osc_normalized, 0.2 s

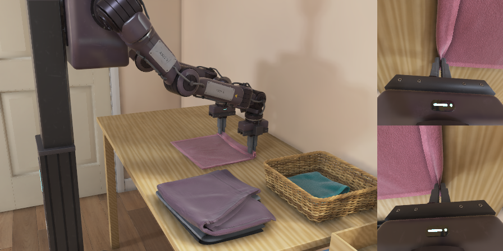R 613 -105 29, 0 0 -100, 100 0 0, 5. L 611 141 28, 0 0 -100, -100 0 0, 4. Base. Camera -202 -1309 623, 39 86 -33, 91 -41 1

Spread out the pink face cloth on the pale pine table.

[-0.002, 0.000, 0.007, 0.000, 0.009, 0.000, 0.94, 0.000, 0.002, 0.000, -0.002, 0.012, 0.001, 1.00, 0.000, 0.000, 0.000]
